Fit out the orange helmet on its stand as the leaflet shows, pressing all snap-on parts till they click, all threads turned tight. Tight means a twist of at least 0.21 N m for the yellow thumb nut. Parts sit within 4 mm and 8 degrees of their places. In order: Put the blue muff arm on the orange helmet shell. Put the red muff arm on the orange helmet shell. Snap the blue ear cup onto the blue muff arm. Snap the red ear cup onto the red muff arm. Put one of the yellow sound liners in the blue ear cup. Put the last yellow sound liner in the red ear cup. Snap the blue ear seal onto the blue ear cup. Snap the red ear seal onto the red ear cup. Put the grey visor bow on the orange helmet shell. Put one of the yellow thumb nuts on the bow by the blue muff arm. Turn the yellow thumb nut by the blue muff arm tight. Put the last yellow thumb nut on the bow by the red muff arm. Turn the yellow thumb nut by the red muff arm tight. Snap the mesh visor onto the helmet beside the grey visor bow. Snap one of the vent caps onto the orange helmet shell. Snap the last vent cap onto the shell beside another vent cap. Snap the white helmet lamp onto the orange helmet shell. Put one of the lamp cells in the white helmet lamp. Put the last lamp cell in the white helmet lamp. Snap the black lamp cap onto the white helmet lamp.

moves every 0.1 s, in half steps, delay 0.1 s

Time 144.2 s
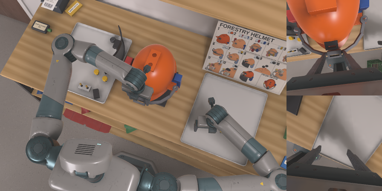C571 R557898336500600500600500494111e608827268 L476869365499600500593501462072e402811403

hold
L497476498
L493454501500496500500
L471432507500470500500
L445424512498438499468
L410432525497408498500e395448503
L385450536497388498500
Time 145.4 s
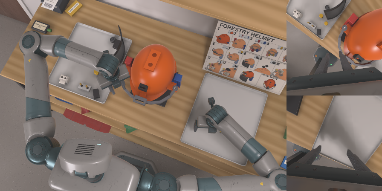C571 R557898336500600500600500494111e608827267 L448859376502600497582500557040e363804401

L397588589500388504500e378550468
L405596595502396505500e392548467
L413600600502402504500
L419602606504412505500
L426602610505420503500
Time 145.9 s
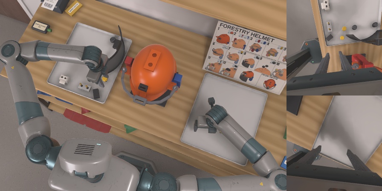C571 R557898336500600500600500494111e608827267 L429877394502600498523502597040e342813394

L431600610505436503500
L438596605503450502500
L447584594503470502500
L458568578
L473544551
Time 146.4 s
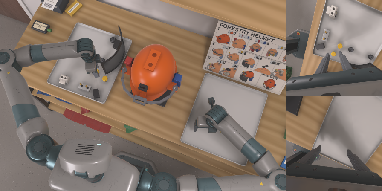C571 R557898336500600500600500494111e608828267 L417895414500600499485501599040e335822391

hold
L495508509
hold
hold
hold
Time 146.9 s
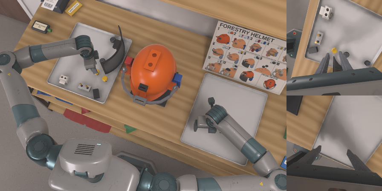C571 R557898336500600500600500494111e608827267 L415900419500600500484500599040e335824390

hold
hold
L501498498
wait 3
L497530501500470500500
L496560500500446500500e509528500
L496582500500446500500e507534499
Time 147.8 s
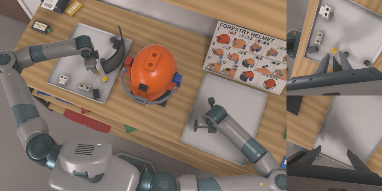C571 R557898336500600500600500494111e608827268 L415901419500600501478499598040e335826390

L497582498e512538500
L498560499e507530499
L498534499501496498482
hold
L499504497
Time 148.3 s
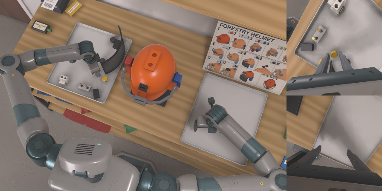C571 R557898336500600500600500494111e608827268 L414914420500600500460500591027e336830390

L499502497500500500500
hold
L499502497500500500494
hold
hold
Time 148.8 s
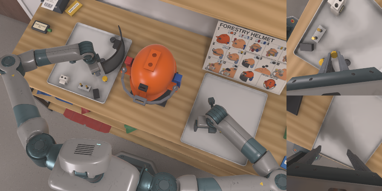C571 R557898336500600500600500494111e608827268 L414914419500600501459499591026e336830390

L499480497
L499454497500498500500
L505418491500492500500
L514390480500484500500
L531370462497470501500e519442515
L547358446497460501500e534438521
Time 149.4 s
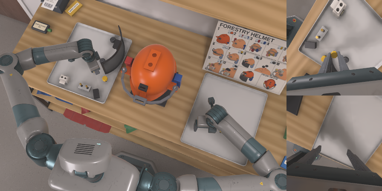C571 R557898336500600500600500494111e608827267 L416902418500600501455499589026e335824391

Re500498504 L564356431496452502500e550432529
Re500500504 L575360421496448502500e565432532
L583366414496446502500e582432535
L590370413496444502500e593426534
L598376413496442502500
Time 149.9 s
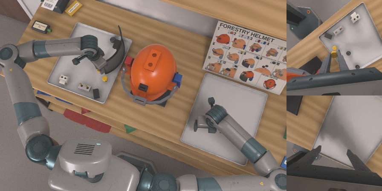C571 R557898336500600500600500494111e608827268 L429875405499600499429500570026e347811396

L604380414496440502500
L611384418496436502500
L618388425498432503500
L628396432499428502500
L637402437499426502500
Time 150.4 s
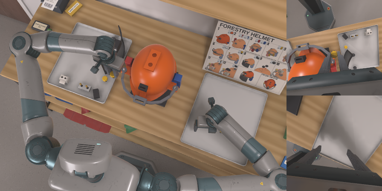C571 R557898336500600500600500494111e608827268 L451853390498600497406499534026e371795401

L646414445502422501500e653412485
L655428454502420501500
L663448463504420500500
L668470471505422498500
L670498479506424497500
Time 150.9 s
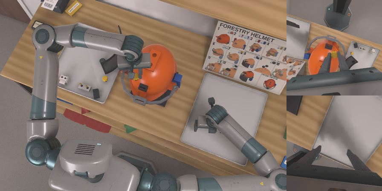C571 R557898336500600500600500494111e608827268 L480838381497600497402497483026e402780397

L668526487506428497500
L657560495505436496500
L638586500506446494500e624542467
L600604502505464496500e591552478
L563604503
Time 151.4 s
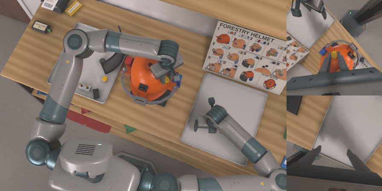C571 R557898336500600500600500494111e608827268 L512846380498600499419498442026e429783391

L529578502
hold
hold
hold
hold
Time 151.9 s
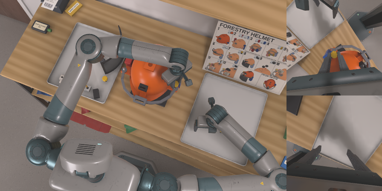C571 R557898336500600500600500494111e608827268 L517858380500600500422500438026e433788391

hold
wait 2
L496498500
L494498499501500498500
hold
hold
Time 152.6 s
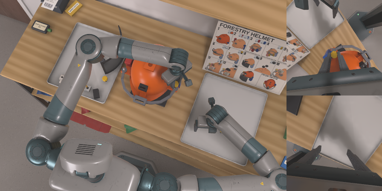C571 R557898336500600500600500494111e608827268 L517858380500600500422500438026e432788391

hold
hold
L497508501
L498516503
L498518503
L499512502
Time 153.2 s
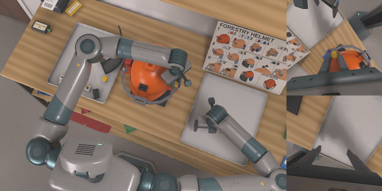C571 R557898336500600500600500494111e608827268 L517860381500600500422500438026e432789391

L498506499
hold
hold
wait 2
L498502499
L499506497
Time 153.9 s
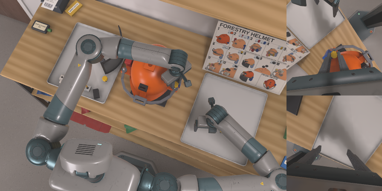C571 R557898336500600500600500494111e608827268 L517861381500600500422500438026e432790391

L499510497
L499512497
L498512499
L497514498
L497514498
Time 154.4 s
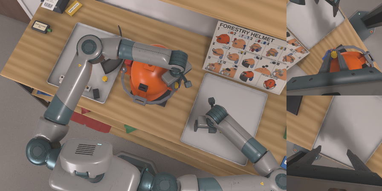C571 R557898336500600500600500494111e608827268 L518864381500600500422500438026e433792391

L497514498
L497510498
L497506498
L498502499500500500500
hold
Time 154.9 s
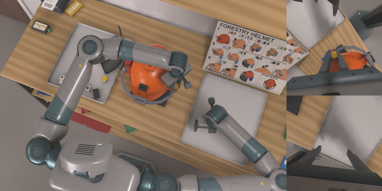C571 R557898336500600500600500494111e608827268 L517866381500600500422500438026e433793392

hold
hold
L498502499498548499490
L498502499498594499500e505520503
L500502500498634499500
L501502498500650500500
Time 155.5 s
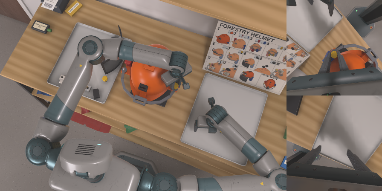C571 R557898336500600500600500494111e608827268 L518866381500600500408500461026e433794392

L501502498500658500500e506522501
L501504498500660500500
L502502497498660499500
L502502497498660499500
L500502496498660499500e506524501
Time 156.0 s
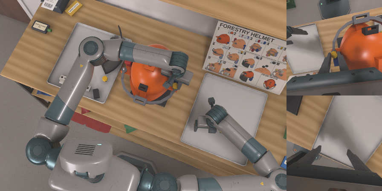C571 R557898336500600500600500494111e608827268 L518866381500600500420500560026e434798392

L500502496500660500500
L500502496500660500500
L498504495500660500500e504518500
L498502495498660499500
L498502495498660499500
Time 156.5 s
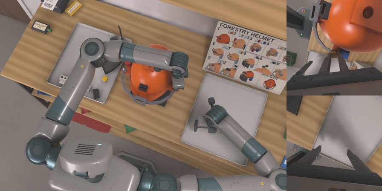C571 R557898336500600500600500494111e608827268 L518866380500600500513500599026e434801393

L497502494498660499500e504514500
L496502495498660499500
L496502495498660499500
L496502495498660499500
L496502495498660499500e502514501
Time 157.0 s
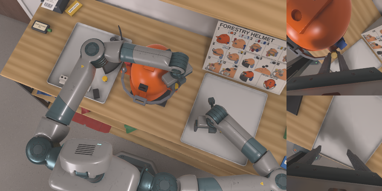C571 R557898336500600500600500494111e608827268 L518866380500600500593500537026e434804393

L495504497498660499500
L495504497500660500500
L495504497498662499500
L496502500498656499510e499512502
L496502500498618499500
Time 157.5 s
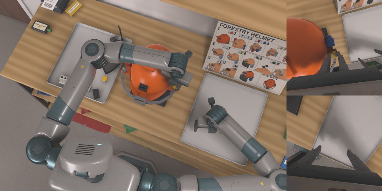C571 R557898336500600500600500494111e608827268 L517866380500600500577501437026e434806393

L497502498498572499500
L497498498
L497498498500506500500
L498498499500460500500
L500498500500412500500
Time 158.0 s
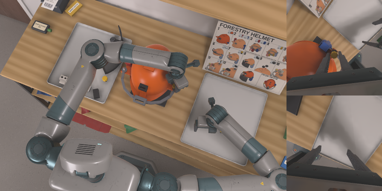C571 R557898336500600500600500494111e608827268 L517867380500600500547500411036e433806394

L500498500500372500500e504496498
L500498500500352500500
L500498500502346501500
L498498499502344501500e502488497
L498498499502342501500
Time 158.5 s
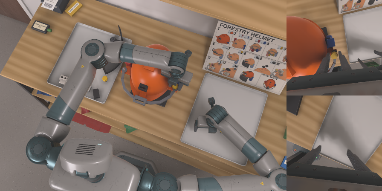C571 R557898336500600500600500494111e608827268 L518867380500600499597500477036e434805393

L498498499501342498500
L498498499501340498500
L497498498500342500500e501490498
L497498498500342500500
L497496498500342500500
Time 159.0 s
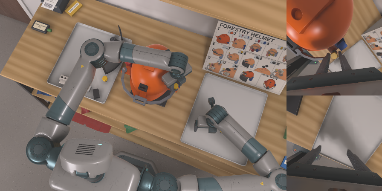C571 R557898336500600500600500494111e608827268 L518867380500600500568500574036e433803393

L497498498500342500500e506490497
L498498499500340500500
L498498499500340500500e505484496
L497498498500340500500
L497498498500342500500
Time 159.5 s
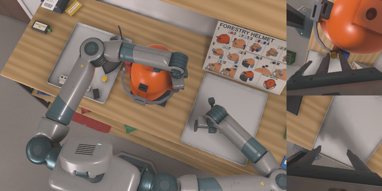C571 R557898336500600500600500494111e608827268 L518867380500600500468500595036e434800393

L497498498500342500500e503482495
L498498499500342500500
L498496499500342500500
L497498498500342500500
L497498498501342498500e502484497
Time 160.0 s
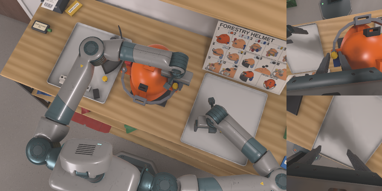C571 R557898336500600500600500494111e608827268 L518867380499600500402500518036e434797392

L497498498501344498500
L497496498500380500500
L497498498500426500500
hold
hold
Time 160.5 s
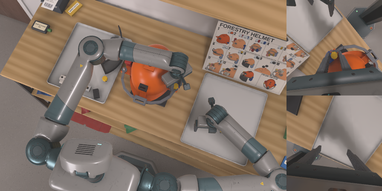C571 R557898336500600500600500494111e608827268 L518867380500600500420500440036e434794392

hold
hold
L498498499500500500485
hold
hold
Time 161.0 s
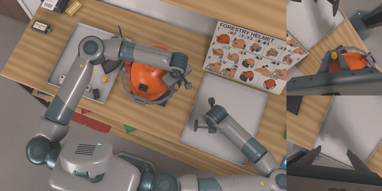C571 R557898336500600500600500494111e608827268 L518867380499600500422500438027e434794392

hold
L497498498500502500500
L497498498500538500490e503502499
L497498498500584500500
L497498498498624499500
L497498498498646499500e502524504
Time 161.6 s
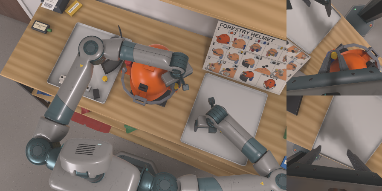C571 R557898336500600500600500494111e608827268 L518867380500600500406500467026e433795392

L498498499498654499500
L498498499500658500500
L498498499500658500500e503522502
L497498498498658499500
L497498498500658500500
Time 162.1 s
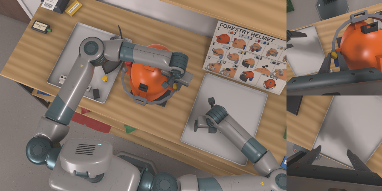C571 R557898336500600500600500494111e608827268 L518867380500600500424500565026e433799393

L497498498500658500500e504516500
L497498498499658502500
L497498498499660502500
L497498498499660502500e505514498
L497498498499660502500
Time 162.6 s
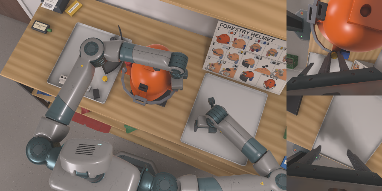C571 R557898336500600500600500494111e608827268 L518867380500600500520500598026e433802393

L497498498499658502500
L497498498499658502500e505514498
L497498498499658502500
L497498498500658500500
L497498498500658500500e505508498
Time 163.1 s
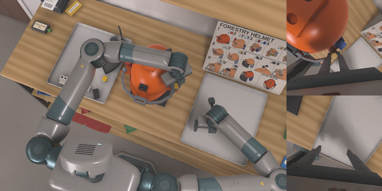C571 R557898336500600500600500494111e608827268 L518867380500600500595500530026e433805394

L497498498500660500500
L497498498500660500500
L497498498500660500500
L497498498500658500510e508510498
L497498498500624500500
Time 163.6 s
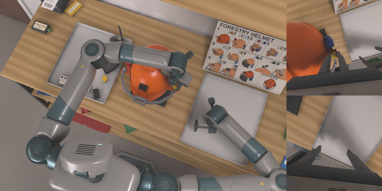C571 R557898336500600500600500494111e608827268 L518867380500600500573500431031e434807394

L497498498500578500500
hold
hold
L498498499500470500500
L498498499500422500500
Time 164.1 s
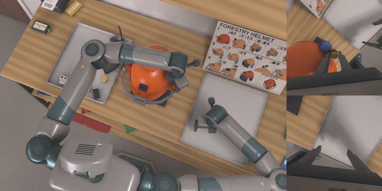C571 R557898336500600500600500494111e608827268 L518867380500600500548500412036e434807394

L498498499500378500500e504494498
L497498498502356501500
L497498498502346501500
L497498498500342500500e504488498
L498498499500342500500
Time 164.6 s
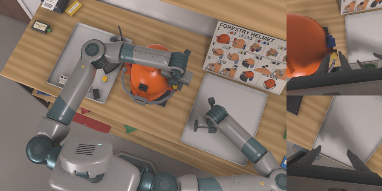C571 R557898336500600500600500494111e608827268 L518867380500600500599500483036e434805393

L498498499500342500500
L498498499500342500500
L497498498500342500500e504488498
L497498498502342501500
L497498498502342501500
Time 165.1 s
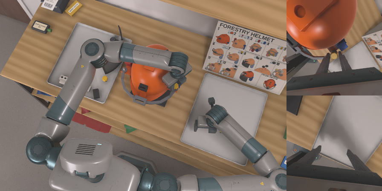C571 R557898336500600500600500494111e608827268 L518867380500600500563500578036e434803393

L497498498500340500500
L498498499500340500500e504492498
L498496499500340500500
L497496498500342500500
L497498498500342500500e502484497
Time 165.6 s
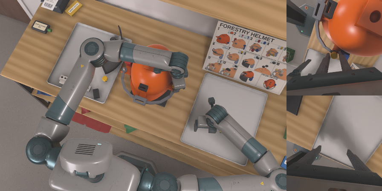C571 R557898336500600500600500494111e608827268 L518867380500600500462500592036e434801393

L497498498500342500500
L497498498500342500500
L498498499500342500500
L497498498500342500500e503480495
L497498498500342500500
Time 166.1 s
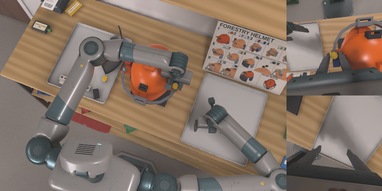C571 R557898336500600500600500494111e608827268 L518867380500600500401500512036e433798392

L497498498500342500500
L497496498500370500500
L498498499500416500500
L498498499
hold
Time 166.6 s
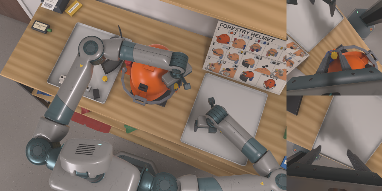C571 R557898336500600500600500494111e608827268 L518867380500600499420499439036e434795392

hold
hold
L497498498501500498484
hold
hold
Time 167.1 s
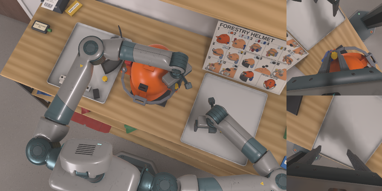C571 R557898336500600500600500494111e608827268 L518867380500600500422500438026e433794392

hold
hold
L498498499500530500500
L498498499500574500490e505508498
L498498499500618500500
L498498499500642500500
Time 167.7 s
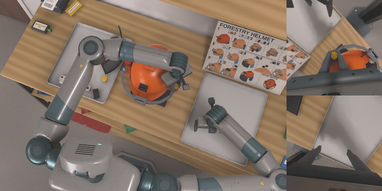C571 R557898336500600500600500494111e608827268 L518867380500600500407500463026e433795392

L497498498500654500500
L497498498500656500500e503520502
L497498498500658500500
L497498498500658500500
L497498498500658500500e502516501
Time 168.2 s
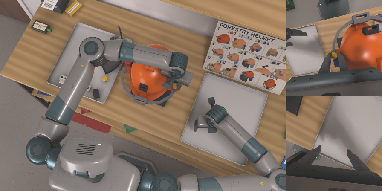C571 R557898336500600500600500494111e608827268 L518867380500600500421500562026e434799393

L498498499498658499500
L498498499498660499500
L498498499500660500500
L498498496500660500500e504516500
L498498496498658499500
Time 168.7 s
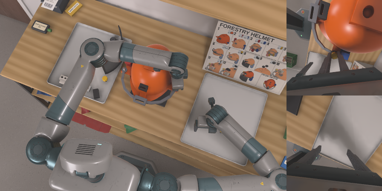C571 R557898336500600500600500494111e608827268 L518867380500600500516500599026e434803393

L498498496498658499500
L498498496500658500500e505510498
L498498496499658502500
L497498498499658502500
L498498499499660502500e505514498
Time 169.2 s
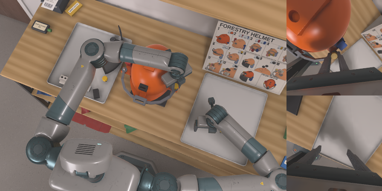C571 R557898336500600500600500494111e608827268 L518867380500600500594500535026e434805393

L497498498499660502500
L497498498499660502500e505510498
L497498498499658502500
L497498498499658502500
L497498498499632502510e506506497
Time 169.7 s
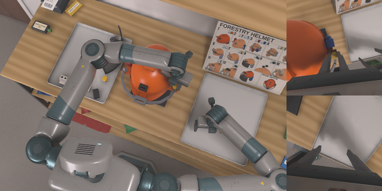C571 R557898336500600500600500494111e608826268 L518867380500600500576500435026e434807394

L497498498500588500500
hold
L497498498500518500500
L496498500500480500500
L497498498500430500500
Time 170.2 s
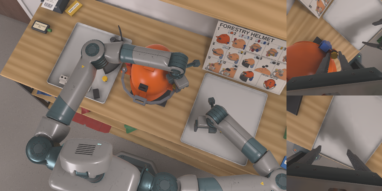C571 R557898336500600500600500494111e608826268 L518867380500600500547500412036e434807394

L498498499500386500500e504496498
L498498499500360500500
L498498499500348500500
L497498498500344500500e504490498
L497498498500342500500
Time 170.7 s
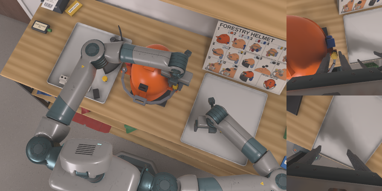C571 R557898336500600500600500494111e608827268 L518867380500600500598500479036e434806394

L497498498500342500500
L497498498500342500500e504490498
L498498499500342500500
L498498499500340500500
L497498498500340500500e506492497
